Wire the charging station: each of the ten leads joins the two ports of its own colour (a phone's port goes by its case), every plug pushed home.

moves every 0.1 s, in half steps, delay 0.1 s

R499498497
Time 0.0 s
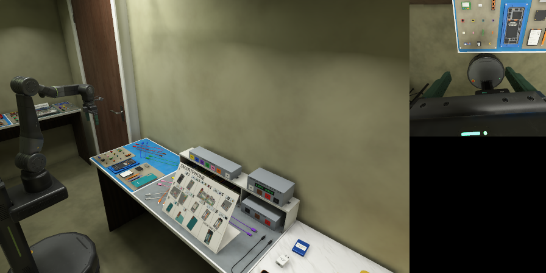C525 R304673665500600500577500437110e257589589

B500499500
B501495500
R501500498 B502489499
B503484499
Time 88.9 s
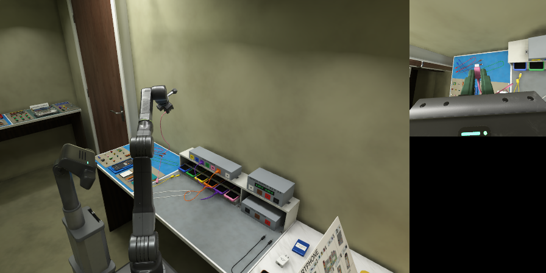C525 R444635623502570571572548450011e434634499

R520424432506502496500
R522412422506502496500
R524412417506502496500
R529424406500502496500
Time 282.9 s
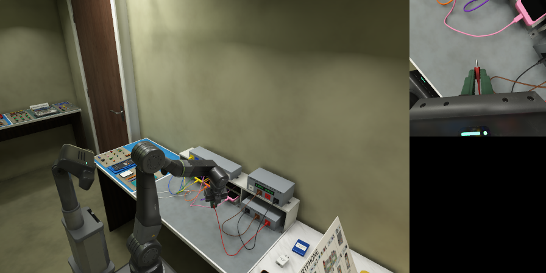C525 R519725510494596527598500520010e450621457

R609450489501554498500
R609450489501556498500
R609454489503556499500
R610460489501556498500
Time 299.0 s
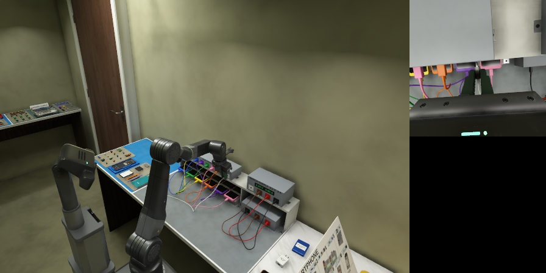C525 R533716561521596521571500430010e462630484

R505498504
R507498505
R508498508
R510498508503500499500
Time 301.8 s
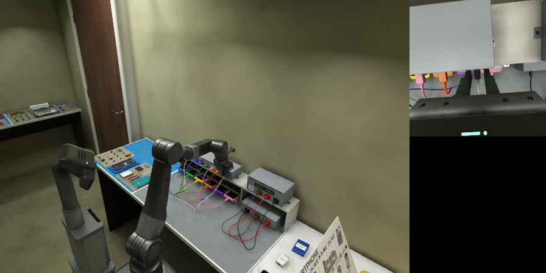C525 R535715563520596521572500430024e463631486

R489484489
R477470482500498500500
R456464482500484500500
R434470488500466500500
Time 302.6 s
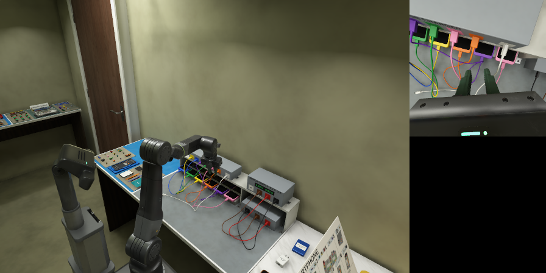C525 R514708561511596527593500463024e454625475

R411506506499442502500
R411512506500442500500
R411518506500442500500
R411524506499442502500
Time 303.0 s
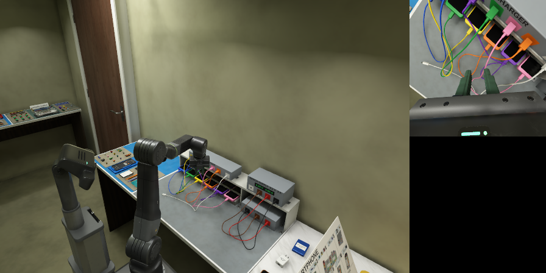C525 R494710562499596528600499508024e449624472

R411532506497442501500
R410536508498442499500
R410542508500442500500
R411548506500442500500
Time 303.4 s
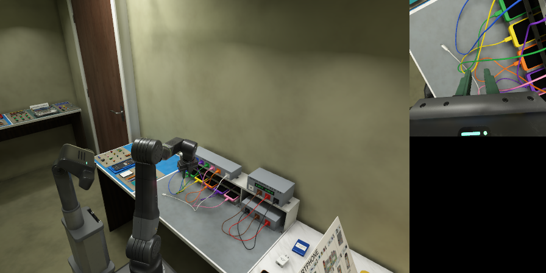C525 R474718564487596523586500550024e446624473

R411554506500442500500
R413558507500444500500
R422560507500448500500
R431560504499454502500
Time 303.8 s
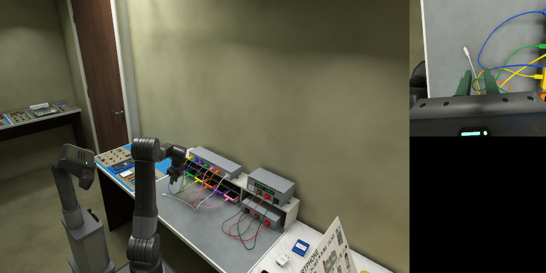C525 R454731566479597515557499582024e443626480

R445552503500464500500
R458544502500472500500
R472532499500480500500
R483522499500488500500
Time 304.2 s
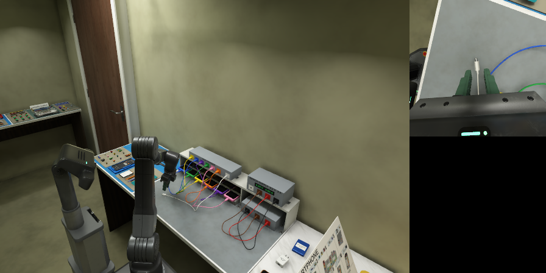C525 R443742567476597509533500594024e440629489

R492510499
hold
hold
hold
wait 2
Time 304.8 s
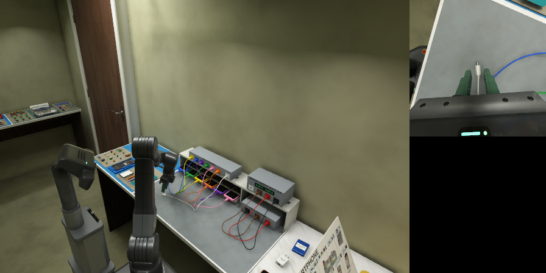C525 R441744567475597508530500595024e439630491

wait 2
R503510497500500500497
R503524497500502500495
R501534498
R501534498
R501528498
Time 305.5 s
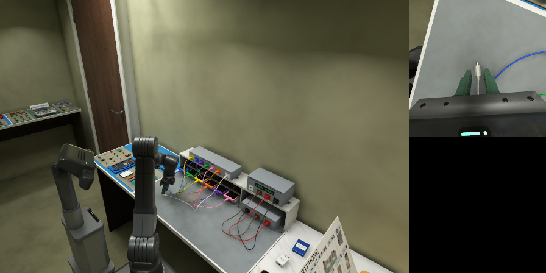C525 R442749567475597508531500595023e439631494

R502518496
R499508497
hold
hold
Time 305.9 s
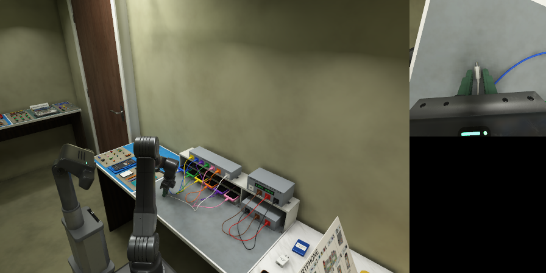C525 R442754567475597508531500595019e439633497

R501498498502500501481
hold
hold
hold
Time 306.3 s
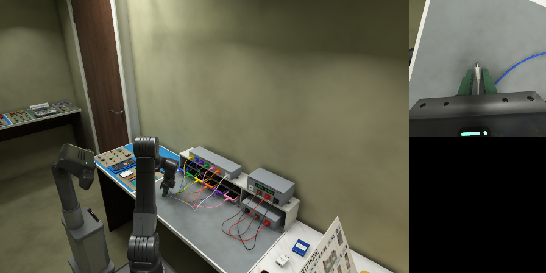C525 R442754567475597508531500595019e439633497

hold
R501498498
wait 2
R501478498500502500500
R500458489500504500500
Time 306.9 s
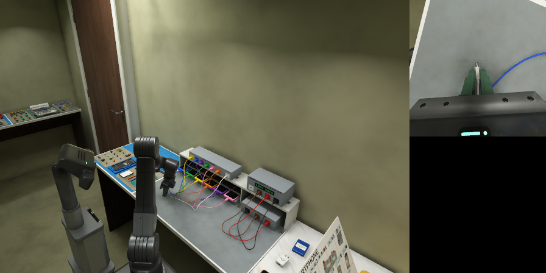C525 R442753567475597508531500595010e439633497

R501450461500512500500
R502448432500522500500
R507450405500532500500
R516456394499538502500
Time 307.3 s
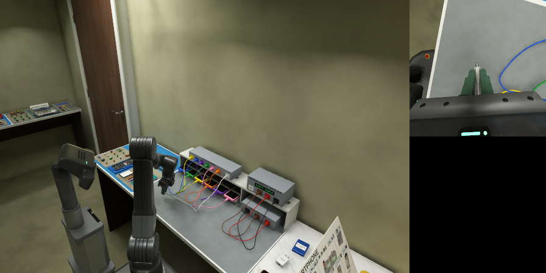C525 R442742557476596512543499590010e439627484

R537460396499542502500
R559464403500542500500
R575468412498542499500
R582470417498542499500
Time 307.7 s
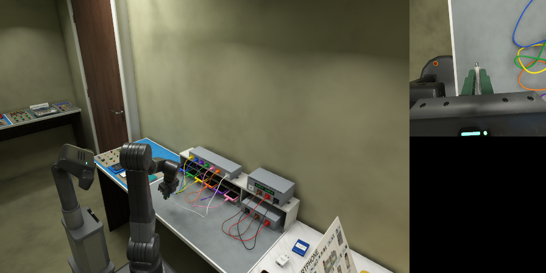C525 R452734535481596519569499572010e439621456

R586472419498540499500
R586474417500540500500
R586476417500542500500
R587476419498542499500
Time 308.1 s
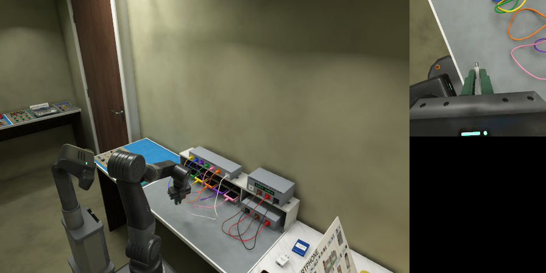C525 R470728516487596525588500547010e435621439

R590476423498542499500
R593474428498544499500
R602472447498546499500
R613470473498548499500
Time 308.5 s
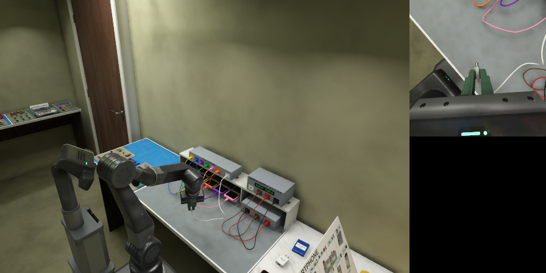C525 R490722500495596528599500516010e428622434

R616472507498548499500
R614474532501546498500
R613476547501544498500
R609474551501542498500
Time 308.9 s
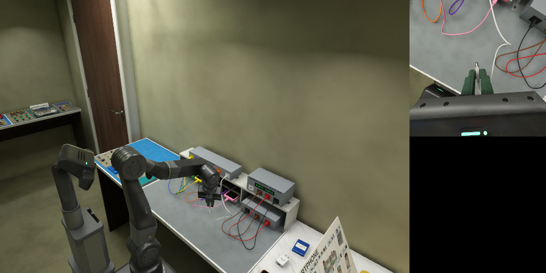C525 R514716503505596528598500480010e436620445

R608474553501542498500
R605476554501542498500
R605478554501540498500
R602480551503538499500
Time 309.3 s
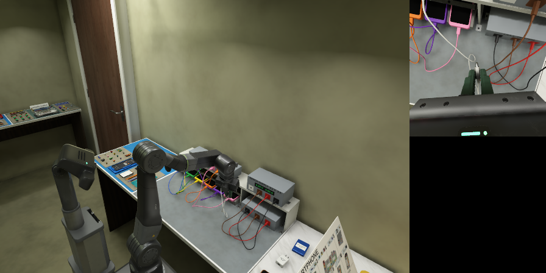C525 R538710515514596524587500450010e451622457

R589500546503534499500
R572520541501528498500
R556526538501516498500
R540520534
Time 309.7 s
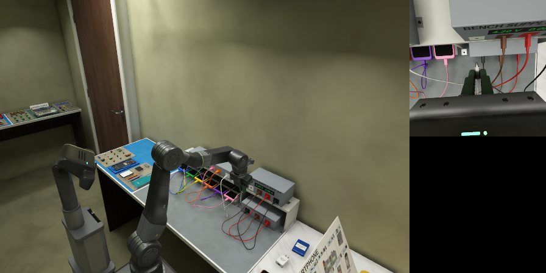C525 R557712525520596521572500431010e466626469

R528514527500502500500
R517508518
R508502508
hold
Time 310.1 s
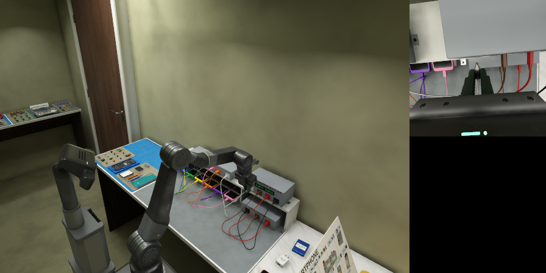C525 R563715530520596521571500430010e473630475

R498500499
R498500499
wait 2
R496498498
R496498500
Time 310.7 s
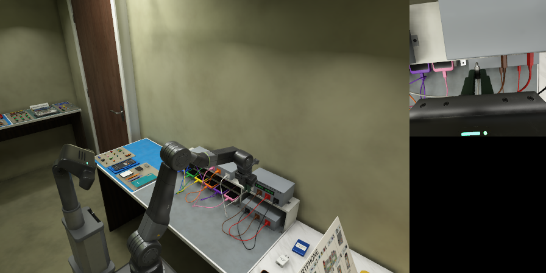C525 R563715530520596521571500430010e474630476

hold
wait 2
R500498500
R504498502501498498500
R505500504
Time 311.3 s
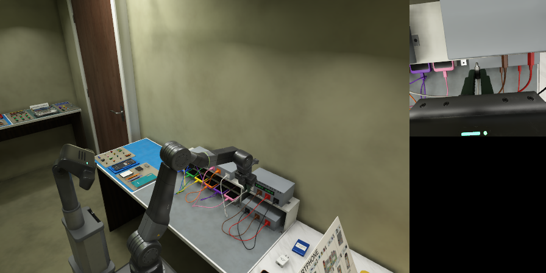C525 R562715530520596521571500430010e473630476

R504498506
R504498506
R504498506
R506498507
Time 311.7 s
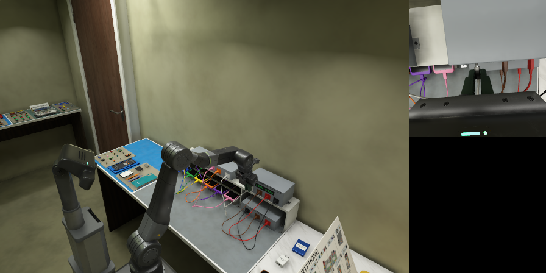C525 R564715532520596521572500431010e475631477

R508498508
R508498508
R509500510
R511500511
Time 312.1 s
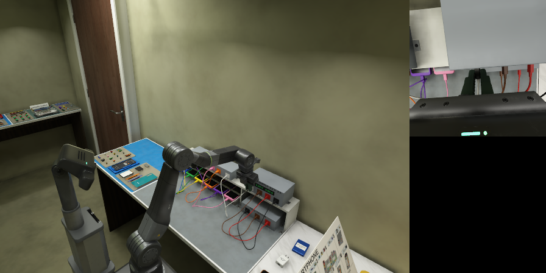C525 R565715533519596520572500431010e476632478

R514500514
R515500515
R515500515
R515500515
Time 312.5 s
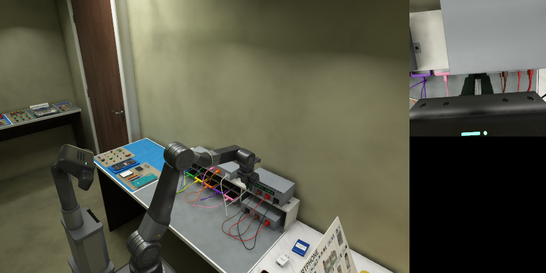C525 R566715534519596520572500431010e477633479

R502500501500500500500
R501500503503500497500
hold
hold
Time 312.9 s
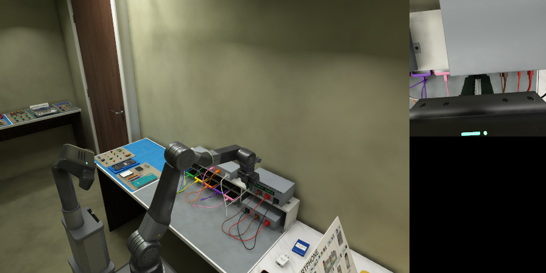C525 R566715534519596520572500430010e477633479

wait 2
R502500501502500494500
R500500500
R498500499
hold
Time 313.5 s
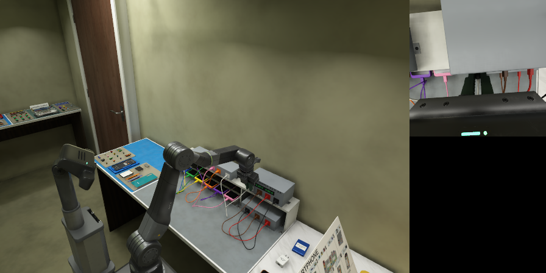C525 R566715534521596521572500430010e476632478

hold
hold
R498500499502500501514
hold
hold
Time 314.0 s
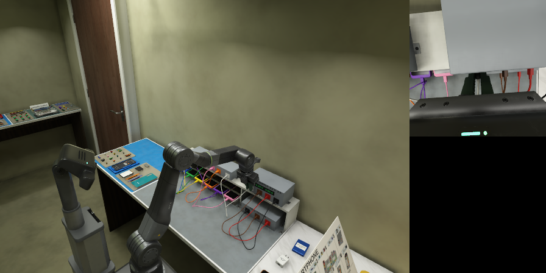C525 R566715534521596521572500430010e476632478

hold
hold
hold
hold
hold
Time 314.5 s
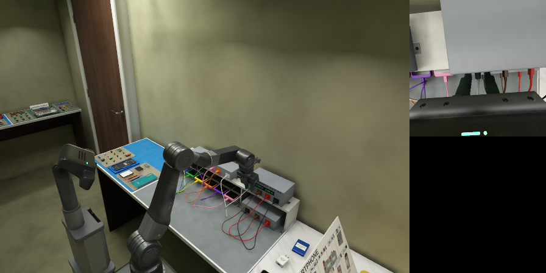C525 R566715534520596521572500430024e476632478

R491482490
R478468486
R458464502
R441470528
R425484556
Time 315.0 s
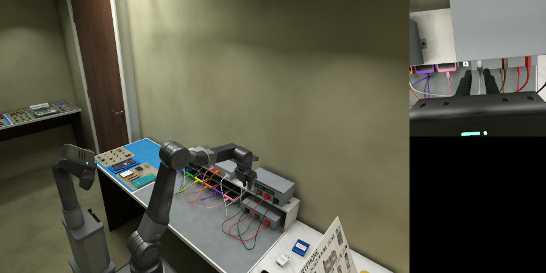C525 R561710533520595522572500430024e471629475

R417494574
R416498582
R415498584
R415498584500498500500
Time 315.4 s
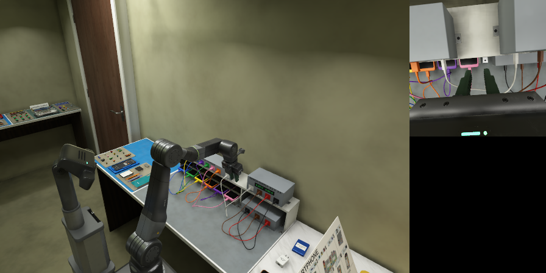C525 R544708548521596521572500430024e463628477

R416498582
R414498581500500500500
R414498581
R416500582
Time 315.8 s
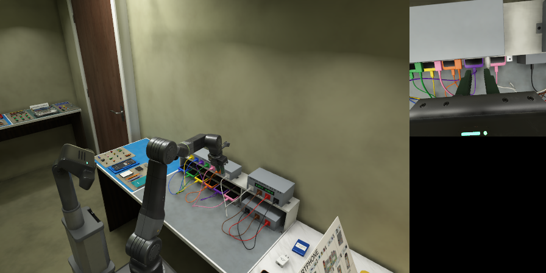C525 R525708566521596521572499431024e458629484

R416500582
R416498582
R417498580502500501503
R417498580
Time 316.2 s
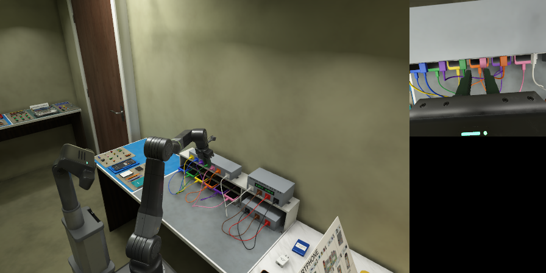C525 R506708585521596520572499431024e453632493

R418498579
R424498573
R435498564
R446498551
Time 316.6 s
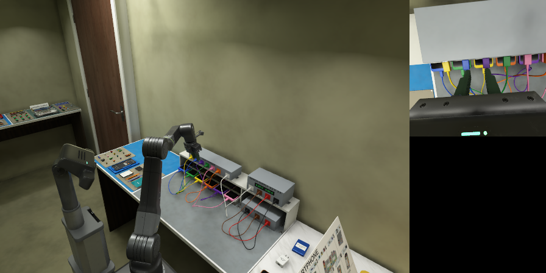C525 R488708603521596521572499430027e447637504

R457498541
R469498528
R480498518
R491498507
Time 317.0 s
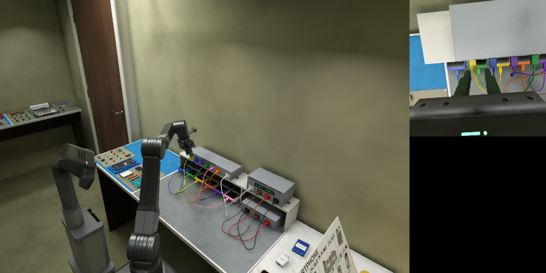C525 R478708613521596521572499430027e443642512

hold
hold
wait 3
R502496496
hold
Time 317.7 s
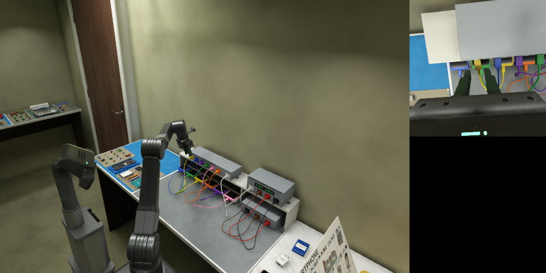C525 R477708614521596521572500431027e443643513

R502498496
hold
hold
R504508502
R507518505
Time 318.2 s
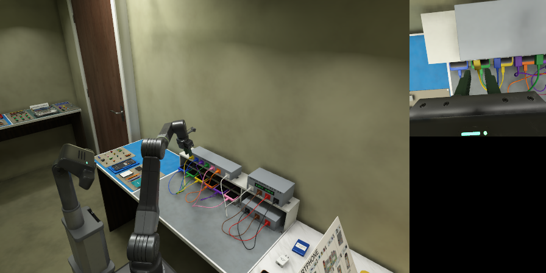C525 R477708614521595521572500431027e443643513

R508524506
R508522506500500500500
R507520505
R505516504
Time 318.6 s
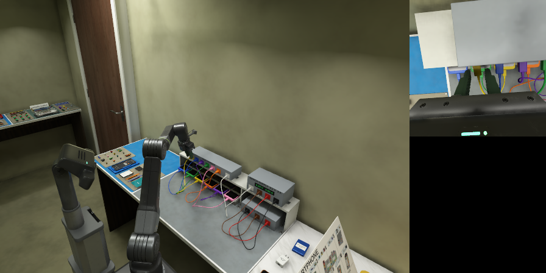C525 R479713616521596521572500430027e444645515

hold
R501500498
R499498497500500500473
hold
hold
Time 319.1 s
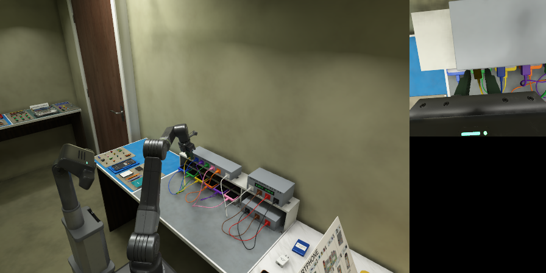C525 R480715617521596521572499430027e444646516

hold
R502496496
hold
hold
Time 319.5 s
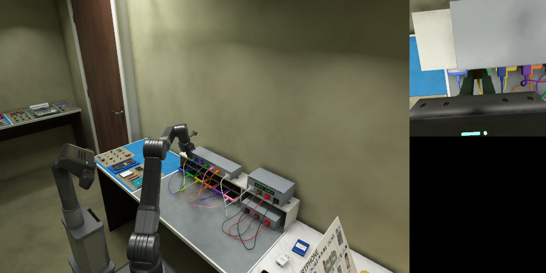C525 R479715617520596521572500431015e444646516

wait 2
R499496497
R501496498
R504496502
R508496506
R511498509
R513498510
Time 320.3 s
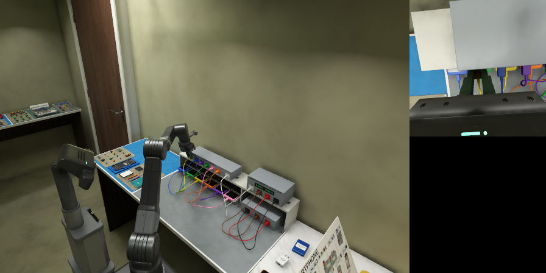C525 R480715617520596520572499431015e445647517

R516498513
R517498516
R520498519
R504502502500500500500
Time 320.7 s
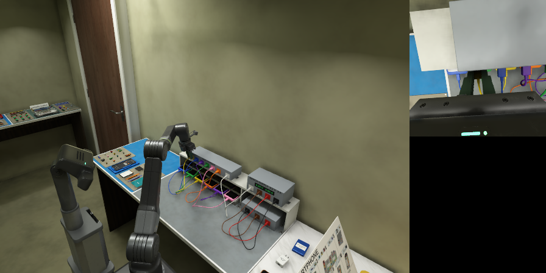C525 R480715617519597517572499430015e445649519

hold
hold
hold
hold
